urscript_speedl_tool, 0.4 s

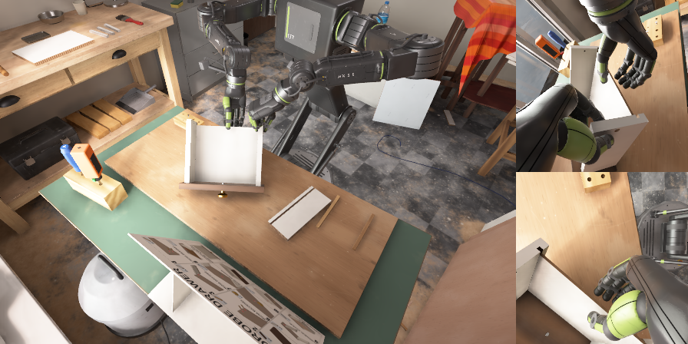R -93 607 752, -5 65 -76, -13 75 65, 22, tips 15 28 124, 21 65 125, 4 66 125, -13 65 122, -28 68 110. L 17 573 703, 0 100 1, 100 0 -4, 1, tips 15 -36 124, 16 -58 125, 6 -45 63, -10 -43 56, -22 -42 51. Base. Camera 1594, 1 74 67, 100 -1 0

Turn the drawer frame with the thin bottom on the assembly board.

speedl(in_tool([0.012, 0.005, -0.128, 0.23, 0.02, 0.14]), a=5) # right
rq_move(196) # right
set_thumb([0.000, 0.000, 0.000]) # right
set_index([0.000, 0.000, 0.000]) # right
set_middle([0.000, 0.000, 0.000]) # right
set_ring([0.000, 0.000, 0.000]) # right
set_little([0.000, 0.000, 0.000]) # right
speedl(in_tool([0.000, 0.000, 0.000, 0.00, 0.00, 0.00]), a=5) # left
rq_move(255) # left
set_thumb([0.000, 0.000, 0.000]) # left
set_index([0.000, 0.000, 0.000]) # left
set_middle([0.000, 0.000, 0.000]) # left
set_ring([0.000, 0.000, 0.000]) # left
set_little([0.000, 0.000, 0.000]) # left
set_base([0.000, 0.000, 0.000])
